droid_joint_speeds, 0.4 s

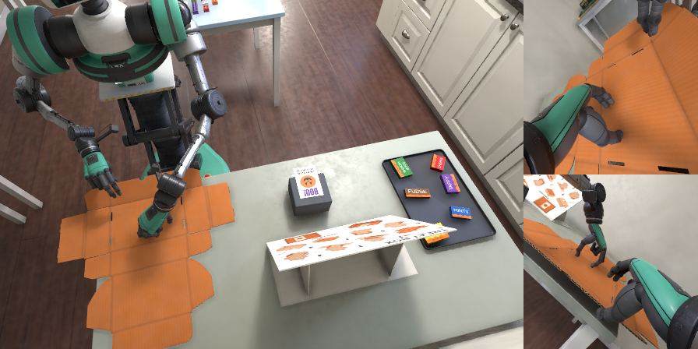R joints -11 38 -25 134 -17 -37 44, 428 -106 60, 54 17 -83, 79 25 56, 65, tips 15 5 124, 24 85 125, 6 85 125, -10 40 66, -21 39 59. L joints 51 11 -37 66 57 -72 -45, 581 18 19, 1 1 -100, -34 94 1, 55, tips 15 -11 124, 23 -81 125, 6 -81 125, -9 -40 61, -21 -39 55. Torso joints 255. Base. Camera 1010 297 927, -51 9 -86, 23 97 -4

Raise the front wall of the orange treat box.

[0.51, 0.02, -0.08, -0.14, 0.42, -0.20, -0.14, 0.46, -0.002, 0.006, 0.001, 0.000, 0.000, 0.000, 0.000, 0.000, 0.000, 0.000, 0.000, 0.000, 0.000, 0.000, 0.000, 0.00, 0.00, 0.00, 0.01, -0.01, 0.00, 0.01, 0.41, 0.001, 0.005, 0.000, -0.001, -0.003, 0.000, 0.000, -0.003, -0.002, -0.002, -0.003, 0.003, -0.001, -0.001, 0.003, 0.000, 0.000, 0.000, 0.000]
